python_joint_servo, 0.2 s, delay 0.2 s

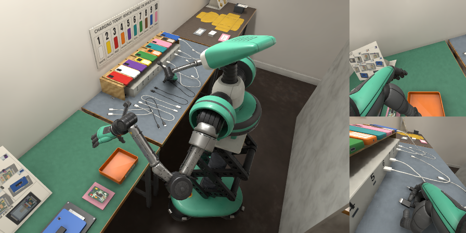R joints 70 52 -82 95 33 -99 159, 547 -351 -4, 42 -10 -90, -25 -97 -1, 11, tips 17 28 106, 17 65 108, 6 43 74, -10 40 66, -21 39 59. L joints 6 54 33 124 53 -96 36, 436 428 203, 7 -16 -98, -91 -42 0, 96, tips 15 12 123, 21 -106 124, 4 -106 125, -13 -107 122, -28 -104 102. Torso joints 227. Base. Camera -58 876 1014, 27 -64 -72, -89 -45 6
right.servo_j([1.217, 0.900, -1.435, 1.667, 0.582, -1.736, 2.776])
right.gripper.move(0.011)
right.move_thumb(0.017, 0.028, 0.106)
right.move_index(0.017, 0.065, 0.108)
right.move_middle(0.006, 0.043, 0.074)
right.move_ring(-0.010, 0.040, 0.066)
right.move_little(-0.021, 0.039, 0.059)
left.servo_j([0.098, 0.940, 0.573, 2.170, 0.932, -1.678, 0.635])
left.gripper.move(0.096)
left.move_thumb(0.015, 0.012, 0.123)
left.move_index(0.021, -0.106, 0.124)
left.move_middle(0.004, -0.106, 0.125)
left.move_ring(-0.013, -0.107, 0.122)
left.move_little(-0.028, -0.104, 0.102)
torso.move(0.227)
base.move(0.000, 0.000, 0.000)

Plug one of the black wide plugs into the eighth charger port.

right.servo_j([1.215, 0.926, -1.439, 1.688, 0.569, -1.703, 2.745])
right.gripper.move(0.002)
right.move_thumb(0.017, 0.033, 0.106)
right.move_index(0.019, 0.058, 0.108)
right.move_ring(-0.010, 0.040, 0.065)
right.move_little(-0.022, 0.040, 0.059)
